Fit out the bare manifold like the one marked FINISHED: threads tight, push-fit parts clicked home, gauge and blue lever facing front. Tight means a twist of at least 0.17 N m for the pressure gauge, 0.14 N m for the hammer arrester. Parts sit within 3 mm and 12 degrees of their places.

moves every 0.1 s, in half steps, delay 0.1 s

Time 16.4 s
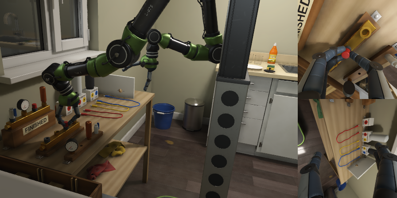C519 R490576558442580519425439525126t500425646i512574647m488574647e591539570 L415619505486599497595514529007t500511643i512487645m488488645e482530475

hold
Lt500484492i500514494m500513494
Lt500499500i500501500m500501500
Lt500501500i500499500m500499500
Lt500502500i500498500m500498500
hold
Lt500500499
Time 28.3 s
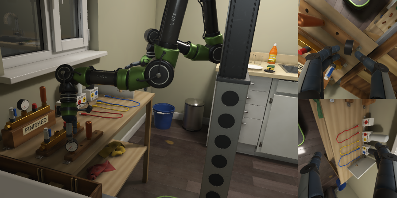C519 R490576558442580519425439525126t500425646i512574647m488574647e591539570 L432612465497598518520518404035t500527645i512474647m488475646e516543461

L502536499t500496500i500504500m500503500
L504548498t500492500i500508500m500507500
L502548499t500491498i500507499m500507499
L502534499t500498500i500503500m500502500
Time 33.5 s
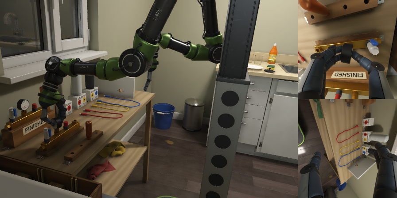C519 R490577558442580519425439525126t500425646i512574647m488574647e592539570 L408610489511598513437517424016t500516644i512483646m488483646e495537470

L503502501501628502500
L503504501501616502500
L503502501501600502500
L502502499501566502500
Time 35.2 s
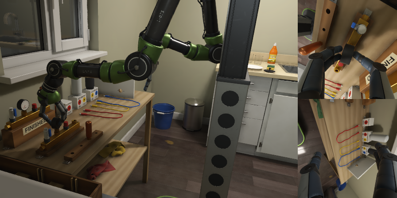C519 R490577558442580519425439525126t500425646i512574647m488574647e591539570 L408611489517599501402517491026t500522644i512479646m488478646e499539467

L504496498500360500500t500511501i500489500m500489500
L502496499500354500500
L502498499498352501500
L502498499498352501500
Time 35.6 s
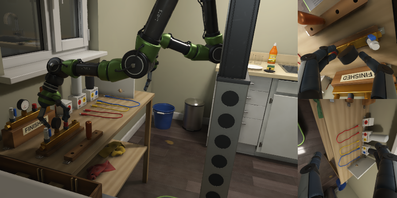C519 R490576558442580519425439525126t500425646i512574647m488574647e592539570 L409610489512598513433518428057t500538645i512464646m488464646e496537469

L504498498498350501500
L504498500500350500500
L504498500500352500500
L503498501499352498500
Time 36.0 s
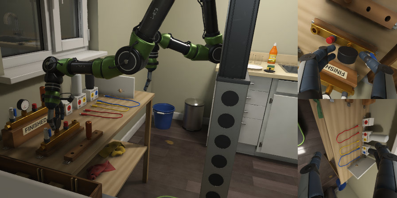C519 R490577558442580519425439525126t500425646i512574647m488574647e592539570 L409611490498598518510518402058t500538645i512463646m488463646e489535471

L503498501499352498500
L503498501499352498500
L503498501499352498500
L503496501502352499500
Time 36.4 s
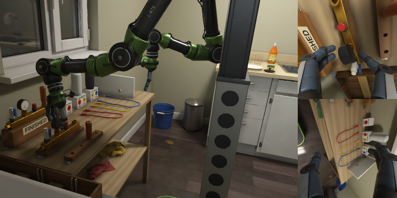C519 R490576558442580519425439525126t500425646i512574647m488574647e592539570 L409611490485598510580518442058t500538645i512463646m488463646e484532472

L503498501502350499500
L503498501502350499500
L501498502501350497500
L500498500502352499500
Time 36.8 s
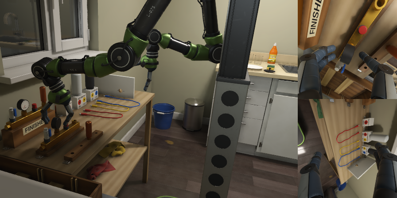C519 R490576558442580519425439525126t500425646i512574647m488574647e592539570 L409610490482598496596518521058t500538645i512463646m488463646e484532469

L500496500502352499500
L500498500502352499500
L502498499502350499500
L500498500503350501500
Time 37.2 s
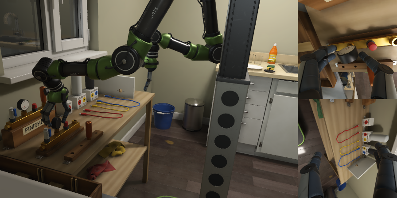C519 R490577558442580519425439525126t500425646i512574647m488574647e592539570 L408610490491598484548518586058t500538645i512463646m488463646e488534467

L502498499503352501500
L502498499501352502500
L500498500501352502500
L500498500501356502500
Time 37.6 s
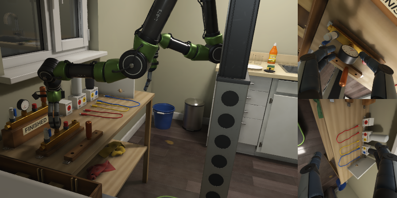C519 R490576558442580519425439525126t500425646i512574647m488574647e592539570 L408610489506598483467518593058t500538646i512463646m488463646e495537466

L500498500501376502500
L500498500502404504500t500496500i500504500m500504500
L500498500501440502500t500488500i500512500m500512500
Lt500488500i500512500
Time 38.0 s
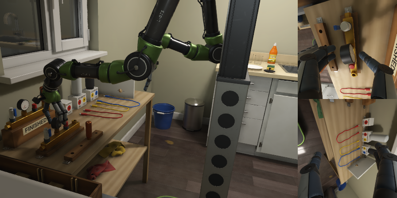C519 R490577558442580519425439525126t500425646i512574647m488574647e592539570 L408610489515598491414517547057t500538646i512464646m488464646e498539466

Lt500488500i500512500m500511500
L503498501500500500500t500488500i500512500m500511500
Lt500493500i500510500m500511500
L503498501500504500500t500491497i500507498m500506499
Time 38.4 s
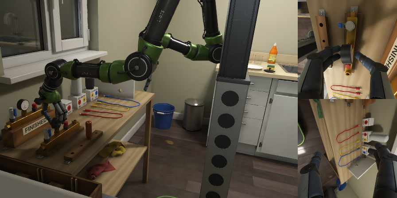C519 R490577558442580519425439525126t500425646i512574647m488574647e592539570 L408610489516599494408517536028t500523646i512478647m488477646e499539466

L502498499500512500500t500481491i500515494m500512495
L502500499500522500500t500470483i500525488m500520490
L503498501500544500500t500473485i500523490m500517492
L503496501500568500500t500476488i500522491m500515494
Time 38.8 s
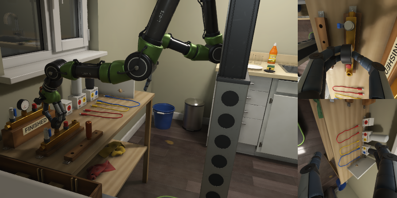C519 R490577558442580519425439525126t500425646i512574647m488574647e592539570 L408610490515599493410517541017t500517644i512481646m488485644e499539466

L505496502500598500500m500516494
L505496502500622500500
L505496502500638500500t500473486i500525489m500518492
L505496502502646499500t500470484i500527488m500521491
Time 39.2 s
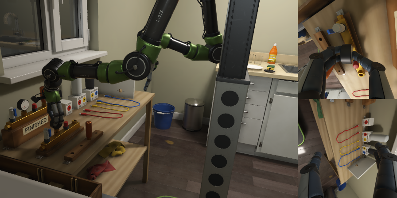C519 R490577558442580519425439525126t500425646i512574647m488574647e592539570 L408610490510598486439518577017t500517644i512481646m488485645e497538466

L507496501502648499500t500468482i500528487m500522490
L507496501502650499500
L507496501502650499500
L508496498501650497500
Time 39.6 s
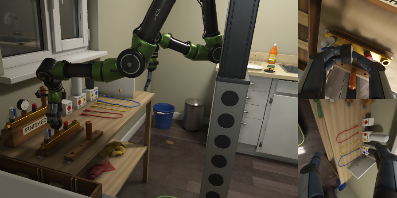C519 R490577558442580519425439525126t500425646i512574647m488574647e592539570 L408611490496598482515518597016t500517643i512482646m488485645e491536466

L508496498499648498500
L507496497499648498500
L507496497499648498500t500471484i500526488m500520490
L506496495499648498500t500476489i500522491m500516493
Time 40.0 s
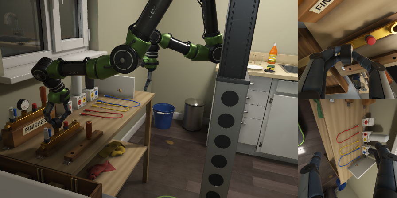C519 R490577558442580519425439525126t500425646i512574647m488574647e592539570 L409611490484598491583518553016t500517643i512482646m488485645e485533468

L505496496497648499500t500473487i500524490m500518492
L504496494497648499500t500474487
L504496494497648499500t500477489i500521491m500515493
L502496495497648499500i500522491m500516493
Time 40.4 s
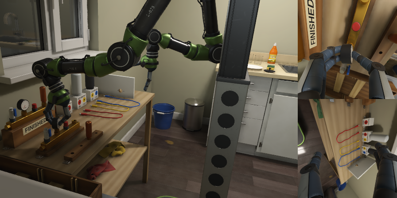C519 R490577558442580519425439525126t500425646i512574647m488574647e592539570 L409611490483598505595518474016t500517644i512481646m488485645e483532471

L502496495497648499500t500473487i500525490m500519492
L502496495498648501500t500478490i500521492m500515494
L500496496498648501500
L500496496498648501500
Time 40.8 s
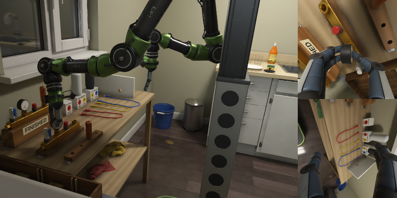C519 R490577558442580519425439525126t500425646i512574647m488574647e592539570 L409611490492598516544518412016t500517644i512481646m488485645e486533472

L498496496498648501500
L499496498498648501500t500477490i500522491m500517493
L499496498498648501500t500474487i500525489m500519491
L500496500498646501500t500477490i500522491m500516493
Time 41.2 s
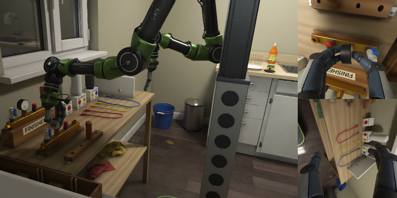C519 R490577558442580519425439525126t500425646i512574647m488574647e592539570 L409611489507598517464518408017t500517644i512481646m488485645e493536470

L500496500499646503500
L500496500499644503500t500474487i500524489m500518491
L500496500501628502500t500471485i500526488m500521490
L501496502501606502500t500470484i500527487
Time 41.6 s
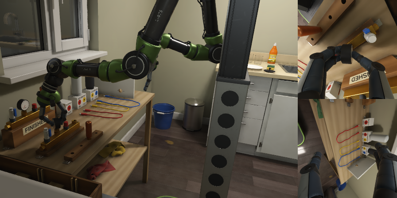C519 R490577558442580519425439525126t500425646i512574647m488574647e592539570 L409611489516598506408517465016t500517644i512482646m488485645e498538468

L501496502501570502500
hold
L502496499t500475488i500523490m500518492
Lt500480491i500519492m500514494
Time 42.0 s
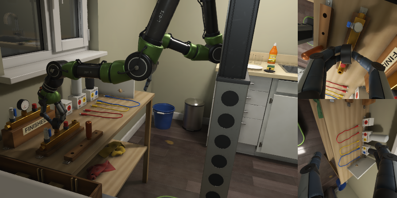C519 R490576558442580519425439525126t500425646i512574647m488574647e592539570 L408611489516599498402517511016t500517644i512482646m488485645e499539467

hold
hold
L502496499500498500500t500490496i500510496m500507497
L502496499500494500500t500499500i500501500m500501500
L502496499500488500500t500501500i500499500m500499500
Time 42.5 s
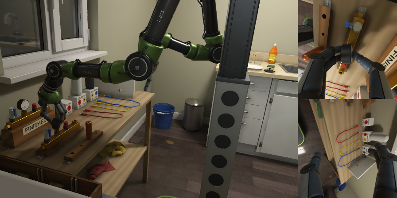C519 R490577558442580519425439525126t500425646i512574647m488574647e592539570 L408611489516599498402517512017t500517644i512481646m488485645e499539467

L502496499500478500500t500502500i500498500m500498500
L504498498500456500500t500503500i500497500m500497500
L504500498500432500500t500509500i500492500m500491500
L505500497500402500500t500517501i500484500m500482501
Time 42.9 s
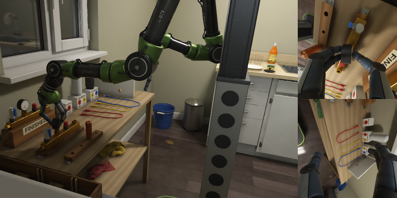C519 R490576558442580519425439525126t500425646i512574647m488574647e592539570 L408610489517599500401517501022t500520644i512479646m488482645e499539467

L504498498500378500500
L504498498500360500500t500510501
L504498498500352500500m500495500
L504498498500350500500t500502500
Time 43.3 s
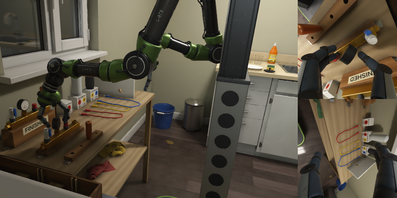C519 R490577558442580519425439525126t500425646i512574647m488574647e592539570 L409610489514598510419518443054t500536645i512464647m488466646e497538469

L502498499498352501500
L502498499498352501500
L503498501498352501500
L504498500499350498500
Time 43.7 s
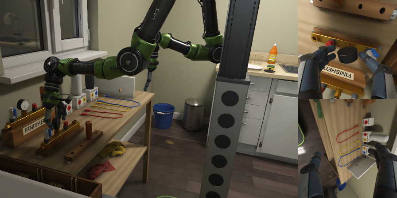C519 R490577558442580519425439525126t500425646i512574647m488574647e592539570 L409610490502598518489518402057t500538646i512463647m488464646e491535471

L504498500499352498500
L503498501499352498500
L503498501499352498500
L503496501500352500500
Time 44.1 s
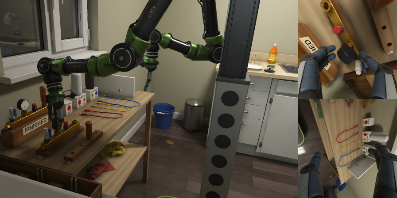C519 R490577558442580519425439525126t500425646i512574647m488574647e592539570 L409611490488598513566518427057t500538646i512463647m488464646e485532472

L503498501502352499500
L503498501502352499500
L501498502502350499500
L501498502502350499500
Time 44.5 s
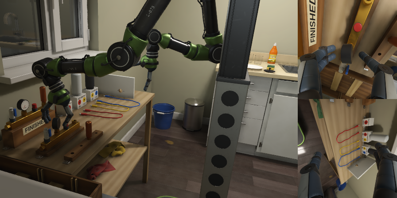C519 R490577558442580519425439525126t500425646i512574647m488574647e592539570 L409610490482598500598518500057t500538646i512463647m488464646e483532470

L500498500502350499500
L500498500502352499500
L502498499502352499500
L502498499502352499500
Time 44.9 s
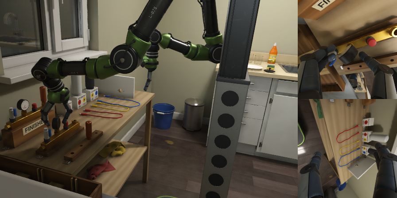C519 R490577558442580519425439525126t500425646i512574647m488574647e592539570 L408610490488598487565518574057t500538646i512463647m488464646e486534468

L500498500503350501500
L500498500503350501500
L502498499503352501500
L502498499503352501500
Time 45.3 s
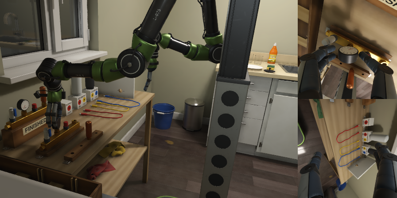C519 R490576558442580519425439525126t500425646i512574647m488574647e592539570 L408610490502598482487518598057t500538646i512463647m488464646e493537466

L502498499501356502500
L499498498501376502500
L500498500501404502500t500496500i500504500m500504500
L500498500501440502500t500488500i500512500m500512500
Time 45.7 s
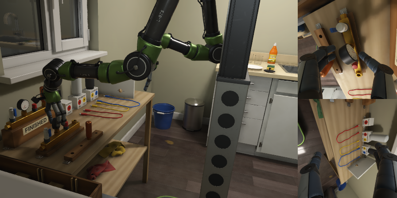C519 R490576558442580519425439525126t500425646i512574647m488574647e592539570 L408610489514598489421518558057t500538646i512463647m488464646e498539466

Lt500488500i500512500
Lt500488500i500512500m500512500
Lt500488500i500512500m500512500
L503498501500502500500t500497499i500502499m500501500
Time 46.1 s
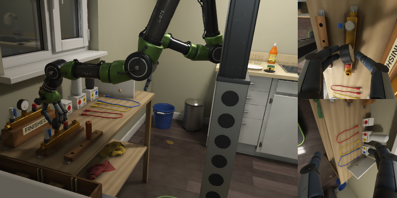C519 R490577558442580519425439525126t500425646i512574647m488574647e592539570 L408610489516599494408517536034t500526646i512474647m488475646e499539466

L503498501500506500500t500489495i500510496m500507497
L501500502500512500500t500478488i500519492m500515493
L501498502500522500500t500481491i500517494m500513495
L503498501500544500500
